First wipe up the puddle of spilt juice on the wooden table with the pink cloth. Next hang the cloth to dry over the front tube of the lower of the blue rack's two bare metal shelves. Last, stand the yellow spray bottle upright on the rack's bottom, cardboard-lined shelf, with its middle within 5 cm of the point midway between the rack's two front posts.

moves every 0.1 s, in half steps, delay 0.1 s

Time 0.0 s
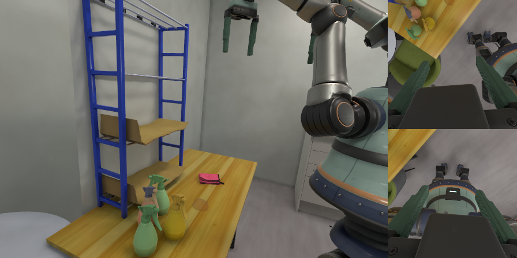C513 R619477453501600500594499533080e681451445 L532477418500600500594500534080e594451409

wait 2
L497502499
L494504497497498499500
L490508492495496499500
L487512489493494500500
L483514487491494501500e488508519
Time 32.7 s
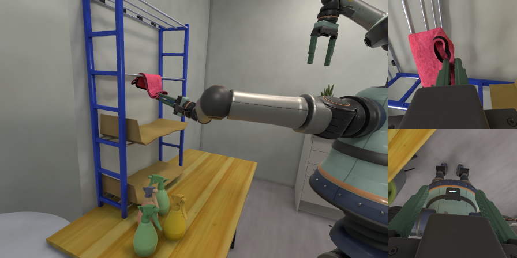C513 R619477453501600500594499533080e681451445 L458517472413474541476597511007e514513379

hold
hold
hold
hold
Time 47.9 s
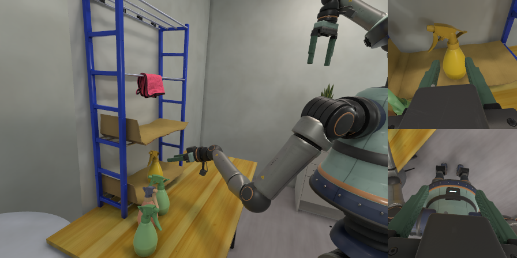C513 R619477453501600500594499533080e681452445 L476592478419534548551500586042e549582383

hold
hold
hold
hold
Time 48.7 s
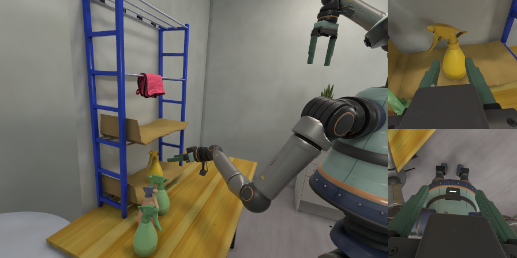C513 R619477453501600500594499533080e681452445 L476592478419534548551500586042e549582383

hold
hold
hold
hold
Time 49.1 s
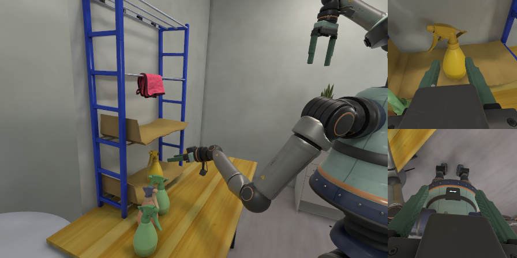C513 R619477453501600500594499533080e681452445 L476592478419534548551500586042e549582383

done
